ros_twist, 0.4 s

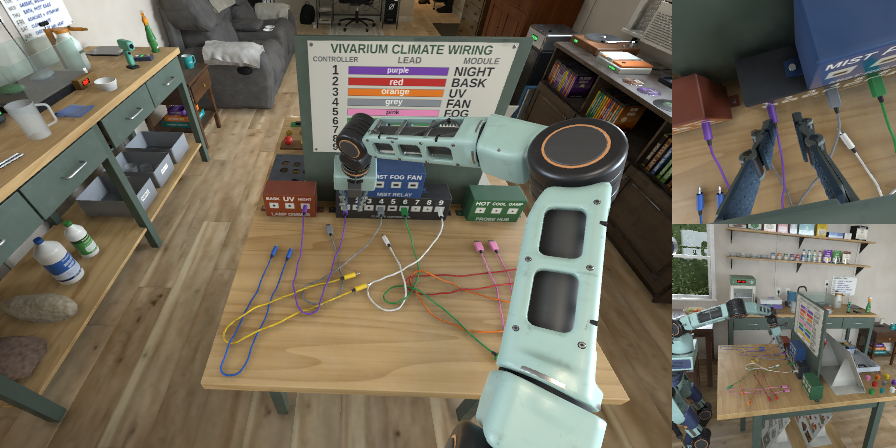R 669 122 95, 37 1 -93, 0 -100 0, 28. Base. Camera 2 139 668, 72 3 -70, 4 -100 0

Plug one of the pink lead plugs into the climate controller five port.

twist: {linear: {x: -0.049, y: -0.219, z: 0.018}, angular: {x: 0.00, y: -0.01, z: 0.02}}
gripper: {position: 0.028}
cmd_vel: {linear: {x: 0.000, y: 0.000}, angular: {z: 0.000}}
